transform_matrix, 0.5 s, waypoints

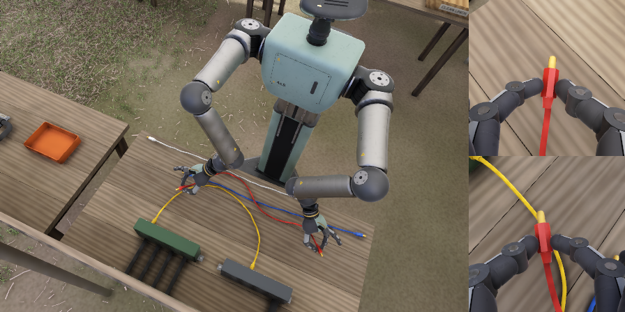R 531 -249 942, 44 -52 -73, -68 -72 10, 9, tips 0 -17 144, 23 82 144, 0 10 146, -23 80 145. L 477 350 938, 39 59 -71, 78 -62 -9, 9, tips 0 17 145, 23 -77 145, 0 -10 146, -23 -84 143. Base. Camera 941 143 2148, -46 -20 -86, -49 87 6
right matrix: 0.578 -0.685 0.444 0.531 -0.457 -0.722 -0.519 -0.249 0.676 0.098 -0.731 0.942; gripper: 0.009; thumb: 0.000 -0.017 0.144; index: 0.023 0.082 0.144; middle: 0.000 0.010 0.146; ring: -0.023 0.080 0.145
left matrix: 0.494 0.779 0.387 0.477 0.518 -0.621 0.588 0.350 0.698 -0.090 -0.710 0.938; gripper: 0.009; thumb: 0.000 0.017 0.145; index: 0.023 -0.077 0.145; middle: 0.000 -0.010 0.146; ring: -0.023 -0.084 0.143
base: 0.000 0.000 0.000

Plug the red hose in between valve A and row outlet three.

right matrix: 0.712 -0.385 0.587 0.600 -0.209 -0.914 -0.347 -0.233 0.670 0.125 -0.732 0.930; gripper: 0.000; thumb: 0.000 0.006 0.132; index: 0.023 0.079 0.145; middle: 0.000 -0.023 0.124
left matrix: 0.648 0.533 0.544 0.541 0.315 -0.838 0.446 0.293 0.693 -0.117 -0.711 0.930; gripper: 0.000; thumb: 0.000 0.005 0.140; middle: 0.000 0.007 0.138; ring: -0.023 -0.083 0.143
